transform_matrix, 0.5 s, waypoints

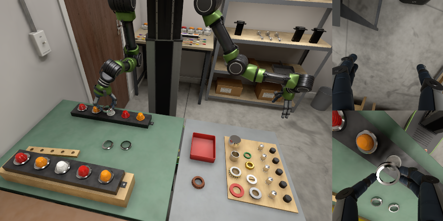R 360 -320 97, 0 0 -100, -52 86 0, 47, tips 0 -32 145, 12 33 147, -12 32 147. L 294 725 58, 0 0 -100, -100 0 0, 126, tips 0 75 145, 12 -74 147, -12 -74 147. Camera 1165 -7 761, -76 2 -65, 1 100 3
right matrix: -0.857 -0.515 0.004 0.360 -0.515 0.857 -0.001 -0.320 -0.003 -0.003 -1.000 0.097; gripper: 0.047; thumb: 0.000 -0.032 0.145; index: 0.012 0.033 0.147; middle: -0.012 0.032 0.147
left matrix: 0.000 -1.000 -0.002 0.294 -1.000 0.000 -0.002 0.725 0.002 0.002 -1.000 0.058; gripper: 0.126; thumb: 0.000 0.075 0.145; index: 0.012 -0.074 0.147; middle: -0.012 -0.074 0.147

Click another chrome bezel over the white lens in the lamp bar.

right matrix: -0.853 -0.522 0.003 0.341 -0.522 0.853 -0.002 -0.311 -0.002 -0.003 -1.000 0.090; gripper: 0.033; thumb: 0.000 -0.010 0.138; index: 0.012 0.013 0.142; middle: -0.012 0.013 0.142
left matrix: -0.001 -1.000 -0.002 0.294 -1.000 0.001 -0.002 0.725 0.002 0.002 -1.000 0.058
